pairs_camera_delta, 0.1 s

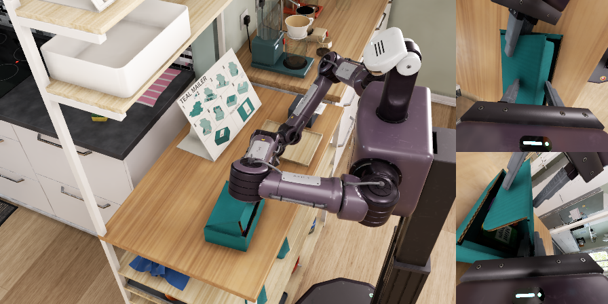R 30 124 1690, -68 69 -25, -53 -69 -48, 7. L 63 158 1614, -23 64 74, 92 38 -4, 52. Base. Camera 1374, -5 -71 -70

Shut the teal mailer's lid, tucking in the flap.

R: position x=+4 y=+6 z=+4 rotation rx=+2.1 ry=-4.4 rz=+4.3 grip=-7 | L: position x=+6 y=+10 z=+8 rotation rx=+2.2 ry=-4.3 rz=+4.3 grip=-1 | base forward=+0 left=+0 turn_left=+0.0
